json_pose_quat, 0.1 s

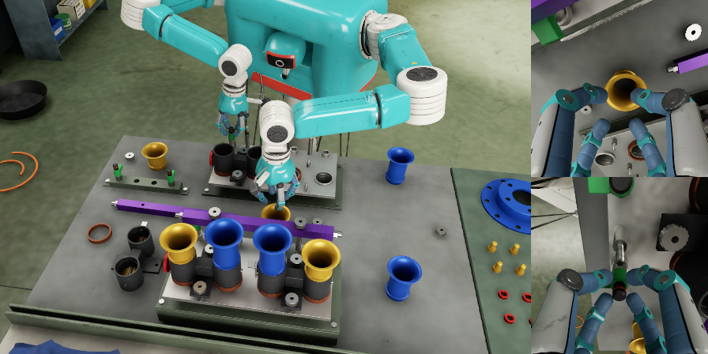R 326 -17 114, 4 -8 -100, 96 -28 6, 24, tips 0 -18 123, 18 0 123, 0 19 123, -19 0 123. L 497 252 147, -1 0 -100, 78 -63 -1, 34, tips 0 24 123, 25 0 123, 0 -24 123, -24 0 123. Base. Camera 1107 670 916, -58 -43 -69, -59 80 0
{"right": {"position": [0.326, -0.017, 0.114], "rotation": [0.042, 0.800, 0.599, -0.008], "gripper": 0.024, "thumb": [0.000, -0.018, 0.123], "index": [0.018, 0.000, 0.123], "middle": [0.000, 0.019, 0.123], "ring": [-0.019, 0.000, 0.123]}, "left": {"position": [0.497, 0.252, 0.147], "rotation": [0.002, -0.903, -0.430, 0.004], "gripper": 0.034, "thumb": [0.000, 0.024, 0.123], "index": [0.025, 0.000, 0.123], "middle": [0.000, -0.024, 0.123], "ring": [-0.024, 0.000, 0.123]}, "base": [0.000, 0.000, 0.000]}

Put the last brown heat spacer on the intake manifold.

{"right": {"position": [0.326, -0.019, 0.133], "thumb": [0.000, -0.018, 0.122], "middle": [0.000, 0.019, 0.124]}, "left": {"middle": [0.000, -0.023, 0.122]}}
